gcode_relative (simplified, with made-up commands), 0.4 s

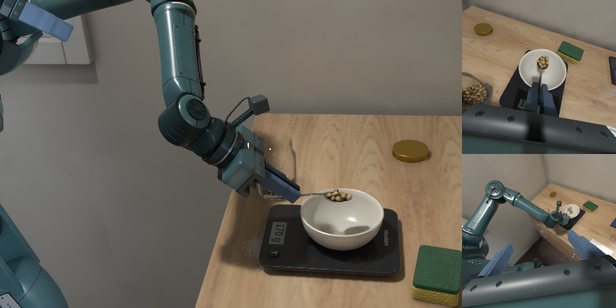R 306 -90 1338, 38 67 -64, 81 -57 -12, 110. L 586 71 988, 72 16 -68, 16 -99 -5, 7. Camera 690 -794 1572, -19 84 -50, 98 18 -8

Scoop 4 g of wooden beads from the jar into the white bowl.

T2 G91 G1 X8.6 Y1.1 Z5.4 A-2.6 B16.3 C-0.4 S0.0
